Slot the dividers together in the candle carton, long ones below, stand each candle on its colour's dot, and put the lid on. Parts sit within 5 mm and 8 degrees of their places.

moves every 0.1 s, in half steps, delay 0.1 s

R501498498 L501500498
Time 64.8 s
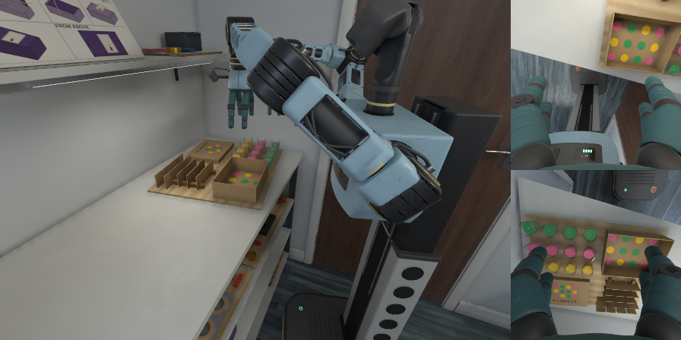C529 R518560495500600500486500401112t519434631i519566631m481566631r481434631e593517504 L487549422500600500514500599112t519566631i519434631m481434631r481566631e507512350

R504500499
R505508505498498500500
R511522512494496501500 L503498497
R515540519490492502500e516550525 L503498497
R515560521487486505500e517576535
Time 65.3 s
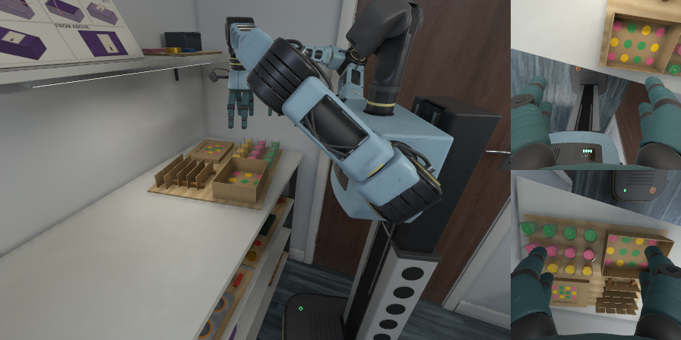C529 R519563496500600497487497401112t519434631i519566631m481566631r481434631e594520506 L487549422500600500514500599112t519566631i519434631m481434631r481566631e507512351

R512580514484476504500e509600545
R499596496484464504500e496614548
R485606473486450503500e473620548
R469606448491438504500e447618544
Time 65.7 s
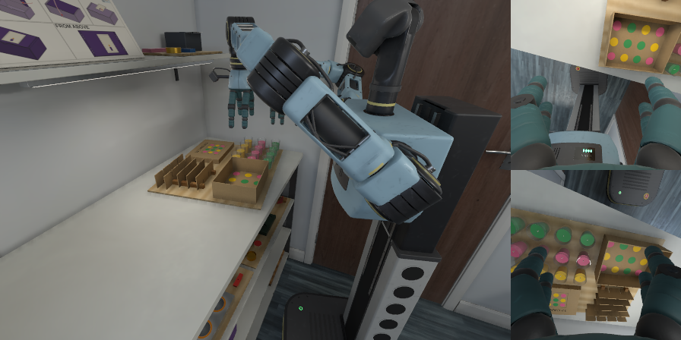C529 R520576498498599488503488401112t519434631i519566631m481566631r481434631e595537513 L487549423500600500514500599112t519566631i519434631m481434631r481566631e507512351

R457596426497428505500e427604539
R449582412503422505500e409584531
R448564408510422506500e400562519
R454550413516424506500e402540510 Le501500504
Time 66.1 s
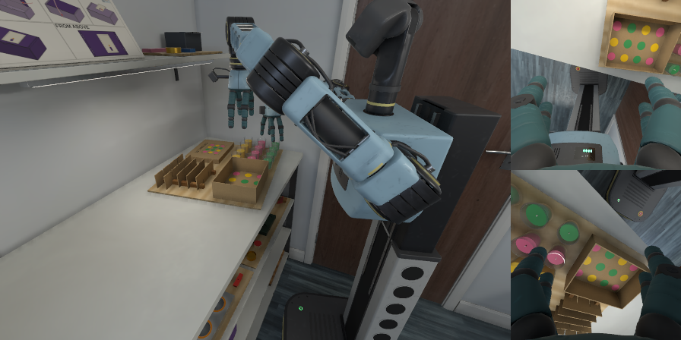C529 R512591486501599487542488410112t519434631i519566631m481566631r481434631e582551518 L487549422500600500514500599112t519566631i519434631m481434631r481566631e507512350

R463534427520432507500e412522501
R471522443520444505500e428504499 Le501500506
R482512459517460504500
R490506476511476503500
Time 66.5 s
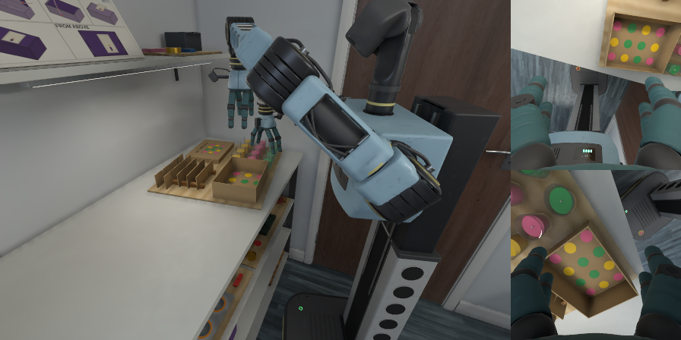C529 R507596476501600498569498428112t519434631i519566631m481566631r481434631e570554518 L487549422500600500514500599112t519566631i519434631m481434631r481566631e508512350

hold
hold
hold
hold
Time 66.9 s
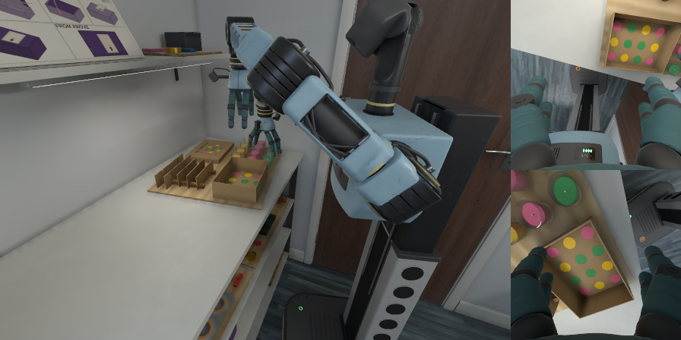C529 R506596475500600500573500431112t519434631i519566631m481566631r481434631e568553518 L487549422500600500514500599112t519566631i519434631m481434631r481566631e508512351

hold
hold
R503498495
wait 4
B500498504
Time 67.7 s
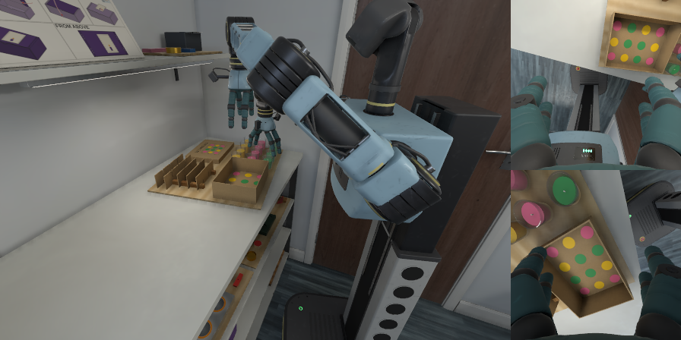C529 R507596475500600500572500431112t519434631i519566631m481566631r481434631e568553518 L487549422500600500514500599112t519566631i519434631m481434631r481566631e508512351

B498491514
B497481530
R504498501 B496470545
B495462558
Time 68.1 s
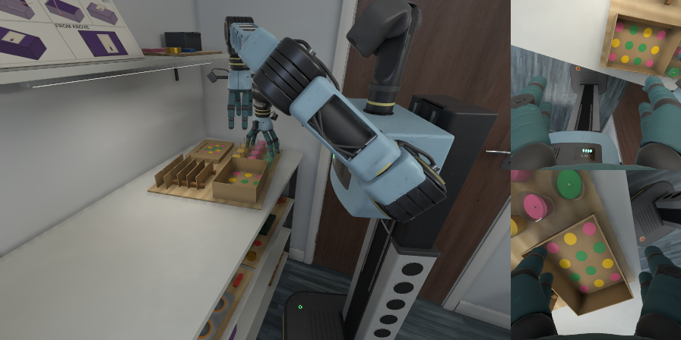C529 R502596474500600500577500437112t519434631i519566631m481566631r481434631e561553523 L486549421500600500507500600112t519566631i519434631m481434631r481566631e513512352

B495456568
B495452574
B495450576
B494452575
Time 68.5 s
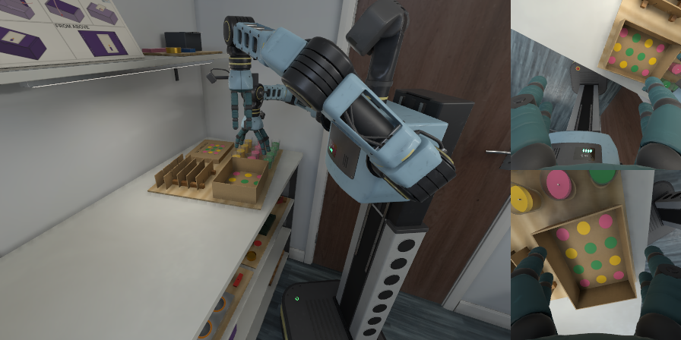C529 R491596476500600500589500453112t519434631i519566631m481566631r481434631e538553534 L486549420500600500487500599112t519566631i519434631m481434631r481566631e526512357

B495455569
B496461560
B496469548
B497479533
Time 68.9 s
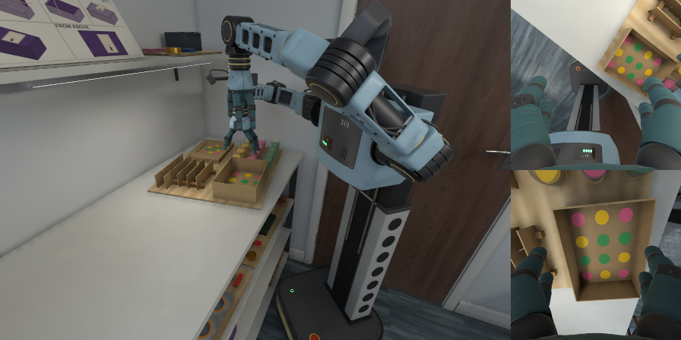C529 R481596474500600500595500470112t519434631i519566631m481566631r481434631e517553540 L486549419500600500470500595112t519566631i519434631m481434631r481566631e536512362

R503498495 B498490517
hold
hold
hold
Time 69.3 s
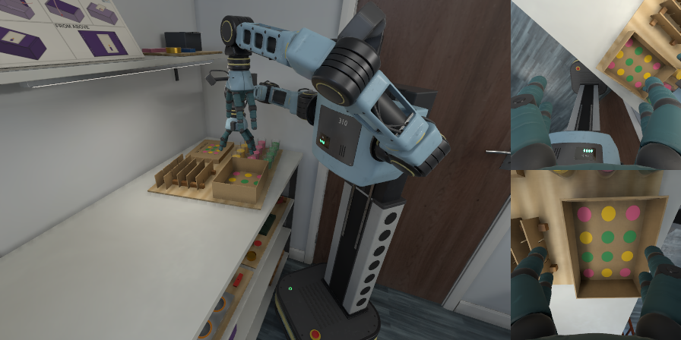C529 R479596473500600500596500473112t519434631i519566631m481566631r481434631e513553540 L486549417500600500467500594112t519566631i519434631m481434631r481566631e538512363

hold
hold
hold
hold
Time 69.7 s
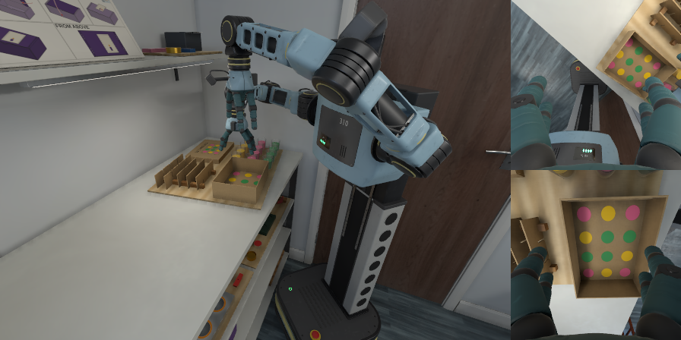C529 R479596474500600500596500473112t519434631i519566631m481566631r481434631e514553540 L486549418500600500467500594112t519566631i519434631m481434631r481566631e538512364

hold
R498500499t500508500i500492500m500492500r500508500 L508512500503510505500t500495500i500505500m500505500r500495500
R492502500t500512500i500488500m500488500r500512500 L512524505505520511500
R486502501t500511500 L516538508507530519500t500495500i500505500m500505500r500495500
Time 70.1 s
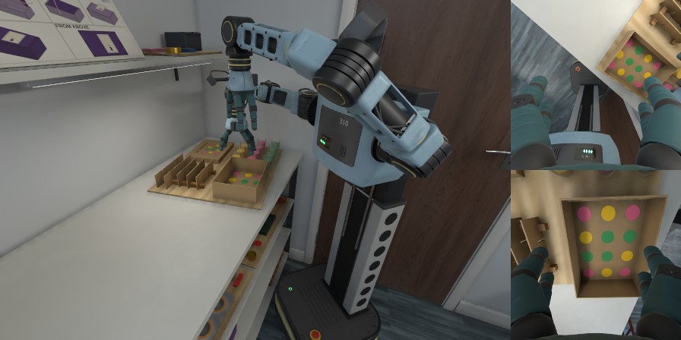C529 R479596473500600500596500473103t519441632i519560632m481560632r481440632e514553540 L486551418498600501470499595109t519562631i519437631m481437631r481563631e538512362

R486502501t500511499i500489499m500489499r500511499 L521546509508536523500t500495500i500505500m500505500r500495500
R482504500t500511500i500489500m500489500r500511500 L523552509510540524500t500495500i500505500m500505500r500495500
R478504501t500511500i500489500m500489500r500511500 L523554509510542524500t500495500i500505500m500505500r500495500
R470506503t500512500i500488500m500488500r500512500 L523554509510542524500t500496500i500504500m500504500r500496500
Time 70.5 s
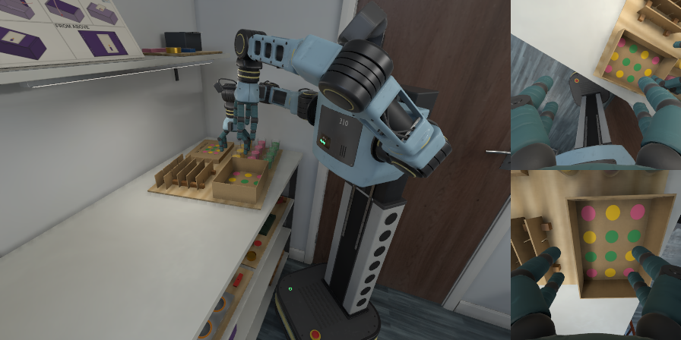C529 R476597474500600500596500473077t519454631i519547631m481547631r481453631e512554539 L489558420486599506491492599097t519556631i519443631m481443631r481557631e539513353

R462508505t500512500i500489500m500489500r500511500 L521554509511542526500t500496500i500504500m500504500r500496500
R458510506t500512500i500489500m500489500r500511500 L523554511511542526500t500496500i500504500m500504500r500496500
R456510505t500512500i500488500m500488500r500512500 L523554511513542526500t500496500i500504500m500504500r500496500
R454510505t500512500i500488500m500488500r500512500 L523554509512542524500t500496500i500504500m500504500r500496500
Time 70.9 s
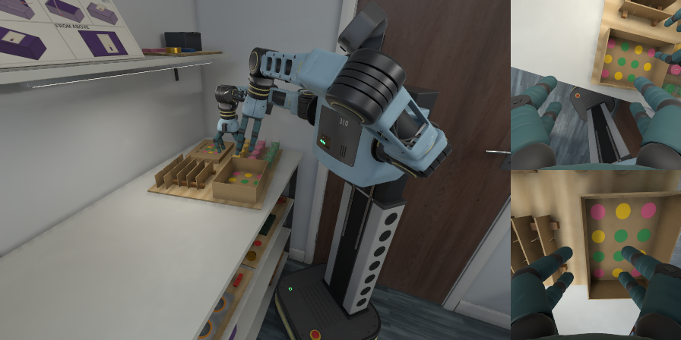C529 R469598474500600500596500473050t519469631i519535631m481535631r481465631e510554538 L491567422475596516515487598088t519552631i519447631m481447631r481553631e540516345

R450510504t500512500i500488500m500488500r500512500 L523556509510542524500t500496500i500504500m500504500r500496500
R448510505t500512500i500488500m500488500r500512500 L521556509510542524500t500495500i500504500m500504500r500496500e506528457
R446510505t500506500i500487500m500487500r500513500 L521556509511542526500t500495500i500504500m500504500r500496500
R444510508500498502500t500506500i500494500m500494500r500506500 L521554509511544526500t500495500i500504500m500504500r500496500
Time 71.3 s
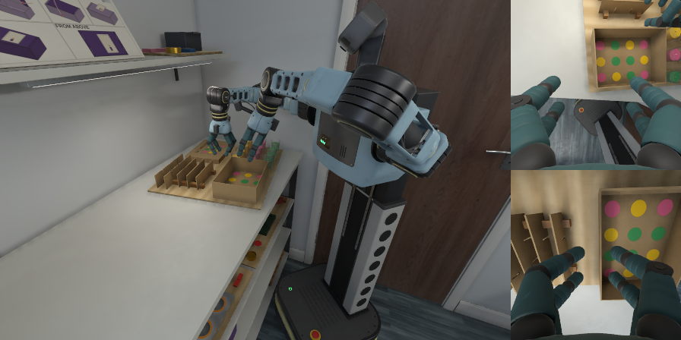C529 R461600475501600500596499473023t519482631i519521631m481521631r481479631e507555535 L494575424467590527538486592079t519546631i519451631m481451631r481549631e541521338

R444512508i500494500m500494500r500506500 L523554509511544526500t500495500i500504500m500504500r500496500
R446512505t500505499i500495498m500495498r500505498 L523554509510544524500t500495500i500504500m500504500r500495500
R446512505t500509497i500487495m500487495r500513495 L521556509510542524500t500495500i500504500m500504500
R444510506t500500499i500498500m500498500r500502500 L521556509510542524500t500495500i500505500m500505500r500495500
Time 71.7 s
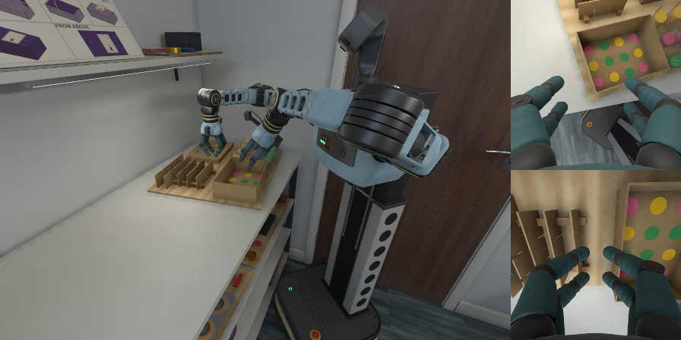C529 R452602476500600500596500474009t519488630i519514630m481514630r481486630e503556532 L496584426463584540560488579069t519541631i519456631m481456631r481544631e542527332

R444510508t500498501 L521556509511542526500t500495500r500495500
R444512506 L521554509511542526500t500495500i500505500m500505500r500495500
R446512505t500498501 L521554509510542524500t500495500i500505500m500505500r500495500
R446512505 L521550509510538522500t500495500i500505500m500505500r500495500
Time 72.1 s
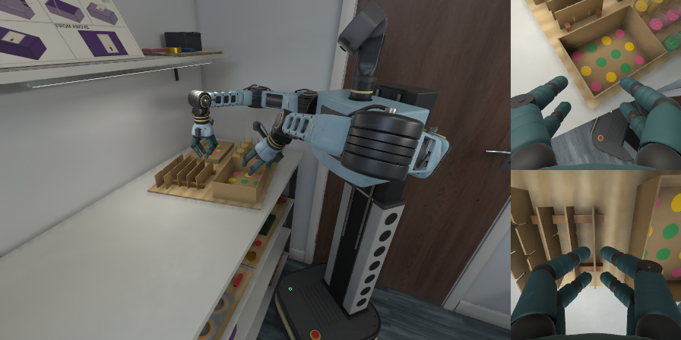C529 R443604477500600500596500474012t519486631i519514631m481514631r481486631e500557528 L499592428462576553577494563058t519535631i519461631m481461631r481539631e542534327

R446512505 L518546508509534520500t500495500i500505500m500505500r500495500e502538483
R446510507 L514530505506524515500t500495500i500505500m500505500r500495500
R446510507 Lt500495500i500505500m500505500r500495500
R448510507 L506506500t500495500i500505500m500505500r500495500
